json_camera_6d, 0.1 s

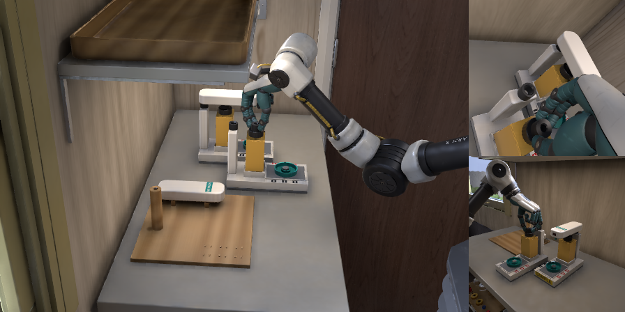R 53 -78 1338, -2 89 46, -62 -37 69, 16, tips 15 30 124, 24 61 125, 6 61 125, -10 40 61, -21 39 55. Base. Camera 715, 2 -88 -47
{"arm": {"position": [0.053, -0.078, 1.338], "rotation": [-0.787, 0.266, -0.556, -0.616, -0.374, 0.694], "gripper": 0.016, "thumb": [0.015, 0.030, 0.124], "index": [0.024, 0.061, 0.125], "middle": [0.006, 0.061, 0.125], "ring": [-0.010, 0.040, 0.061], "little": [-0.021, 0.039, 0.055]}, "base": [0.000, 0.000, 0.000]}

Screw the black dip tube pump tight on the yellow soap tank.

{"arm": {"position": [0.052, -0.078, 1.338], "rotation": [-0.989, 0.053, -0.139, -0.148, -0.462, 0.874], "gripper": 0.001, "thumb": [0.016, 0.043, 0.120], "index": [0.023, 0.055, 0.123], "middle": [0.006, 0.055, 0.122], "ring": [-0.010, 0.040, 0.059], "little": [-0.021, 0.039, 0.054]}, "base": [0.000, 0.000, 0.000]}
